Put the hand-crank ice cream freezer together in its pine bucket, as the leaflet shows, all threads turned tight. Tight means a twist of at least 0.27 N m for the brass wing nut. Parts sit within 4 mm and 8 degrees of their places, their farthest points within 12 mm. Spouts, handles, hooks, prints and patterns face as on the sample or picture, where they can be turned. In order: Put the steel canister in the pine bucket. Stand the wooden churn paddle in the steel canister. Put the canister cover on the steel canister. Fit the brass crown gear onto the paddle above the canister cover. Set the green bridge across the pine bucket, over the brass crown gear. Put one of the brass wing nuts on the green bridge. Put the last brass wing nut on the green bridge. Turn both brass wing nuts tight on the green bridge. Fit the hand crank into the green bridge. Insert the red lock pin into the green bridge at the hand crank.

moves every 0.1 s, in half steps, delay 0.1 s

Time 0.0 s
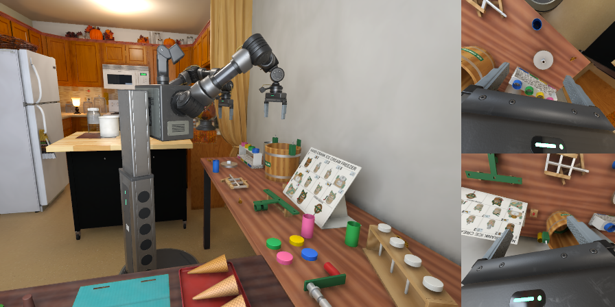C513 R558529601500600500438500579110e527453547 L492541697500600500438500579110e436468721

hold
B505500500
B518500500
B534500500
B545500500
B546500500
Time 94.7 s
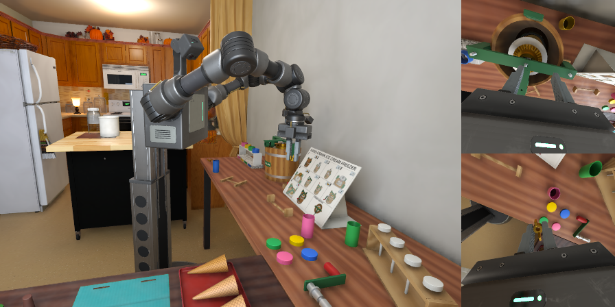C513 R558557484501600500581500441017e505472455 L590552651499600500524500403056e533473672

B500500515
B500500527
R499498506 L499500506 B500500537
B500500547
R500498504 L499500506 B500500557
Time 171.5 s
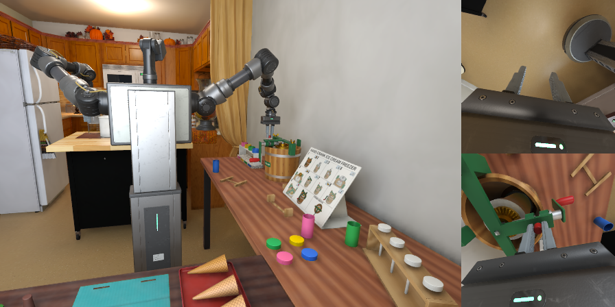C513 R561564652500600501403500477016e544458602 L284547649500600500572500431049e271465590

R500512500
R500520500
R502524499
R502526499
R500526500497500499500
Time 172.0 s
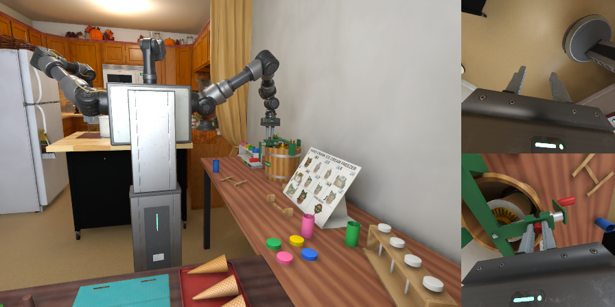C513 R561567652500600501403500477016e545460602 L284547649500600500572500431049e271465590

R499530498
R499532498
hold
R500532500
hold
R500532500498500501500
hold
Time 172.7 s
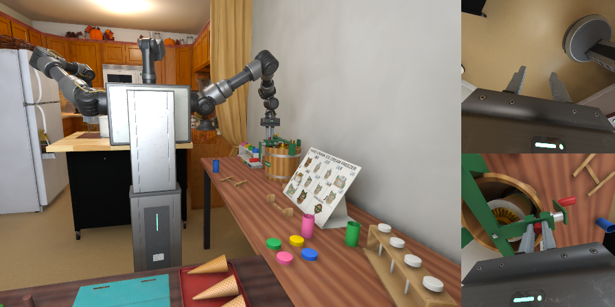C513 R561567652501600501403501477016e545461603 L284548648500600500572500431049e271465590

hold
R500518500
R500506500497500502524
R500504500
hold
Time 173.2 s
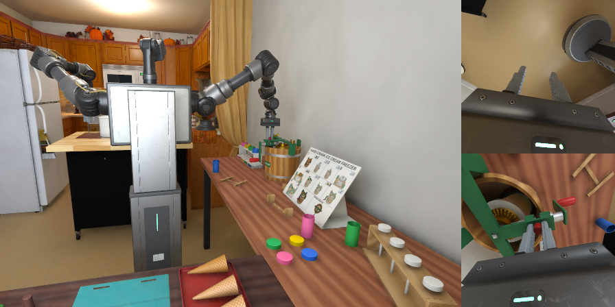C513 R562567653500600499403500477027e545460603 L285547649500600500572500431049e271465590

R499500498
R499496498
R502478499e489482498
R502456499e480468491
R500434500e472460487
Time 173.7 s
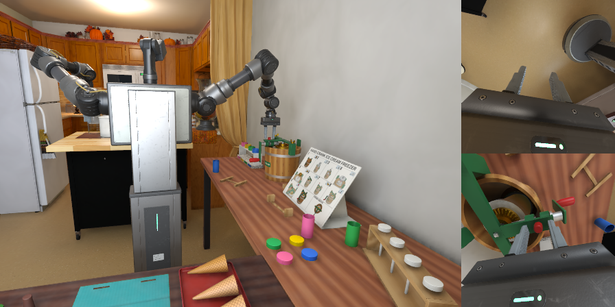C513 R562564652500600499403500477040e544459603 L285547649500600500572500431049e271465590

R497420499e468456483
R497416499e464456485
R498414501e469464482
R500432500500500500500e485480481
R503450501e496492483
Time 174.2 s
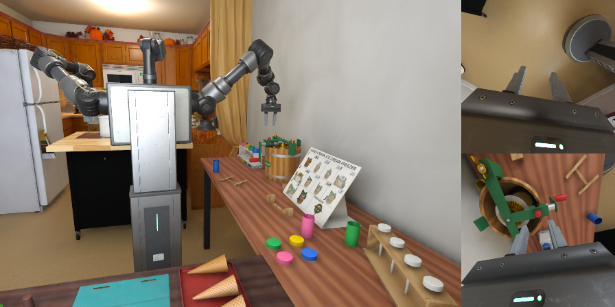C513 R561543652501600500403500477040e536448599 L284547649500600500572500431049e271465590

R502474499e500500493
hold
R500500500
hold
hold
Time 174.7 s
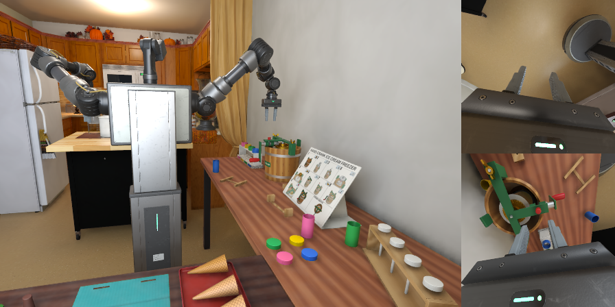C513 R561538652500600500403500477040e535447596 L284547649500600500572500431049e271465590

hold
R500502500
R500504500
hold
hold
hold
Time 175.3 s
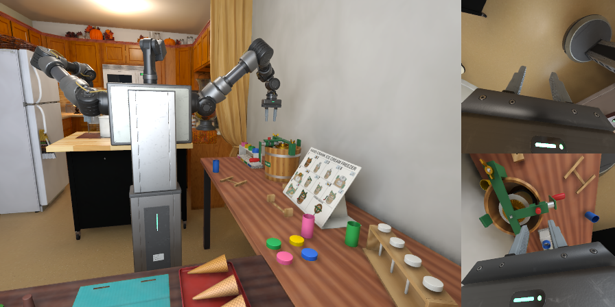C513 R561539652500600500403500477040e535448597 L284547649500600500572500431049e271465590

hold
hold
hold
hold
hold
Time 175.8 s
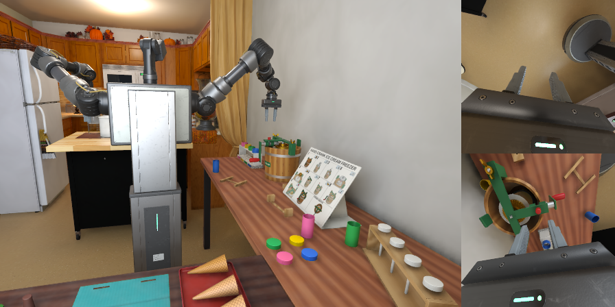C513 R561539652500600500403500477040e535448597 L284547649500600500572500431049e271465590

hold
hold
hold
hold
hold
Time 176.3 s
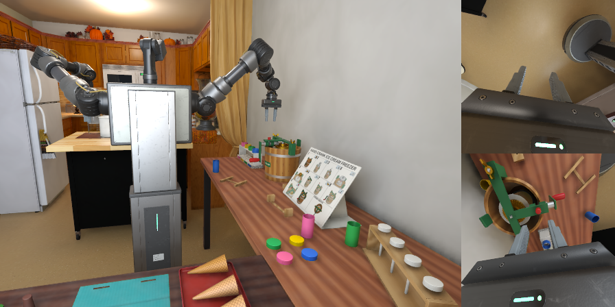C513 R561539652500600500403500477040e535448597 L284547649500600500572500431049e271465590

done
